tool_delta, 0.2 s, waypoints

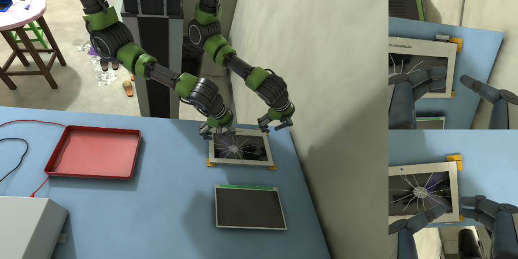R 139 631 436, 2 100 0, -100 2 0, 22, tips 0 -20 130, 12 19 130, -12 19 130. L 379 632 489, 9 100 0, 100 -9 0, 22, tips 0 20 129, 12 -19 131, -12 -19 131. Base. Camera 712, 7 80 60, 100 -9 0

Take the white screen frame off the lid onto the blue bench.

R500500524500501500500t500501499i500500500m500500500 L501498524500500500501t500500500i500501499m500501499 B500499500
